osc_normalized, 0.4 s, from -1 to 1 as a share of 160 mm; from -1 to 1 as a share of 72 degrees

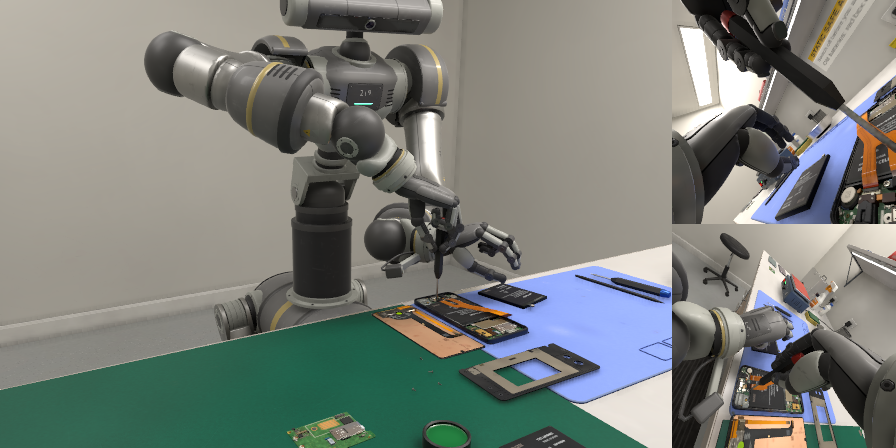R 673 -138 95, 6 13 -99, 38 91 14, 0, tips 14 34 104, 22 47 106, 5 45 105, -8 36 47, -19 35 43. L 705 -28 50, 63 53 -56, -52 -25 -82, 19, tips 13 -24 104, 20 -55 105, 6 -55 105, -8 -34 56, -18 -32 50. Camera 1250 -619 298, -86 46 -23, 48 88 0

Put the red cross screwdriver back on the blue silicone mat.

[0.003, -0.003, 0.000, -0.007, 0.000, 0.100, 0.99, 0.000, 0.000, 0.000, 0.000, 0.000, 0.000, 0.000, 0.000, 0.000, 0.000, 0.000, 0.000, 0.000, 0.000, 0.000, 0.000, 0.000, 0.000, 0.000, 0.000, 0.000, 0.53, 0.000, 0.000, 0.000, 0.000, 0.000, 0.000, 0.000, 0.000, 0.000, 0.000, 0.000, 0.000, 0.000, 0.000, 0.000]
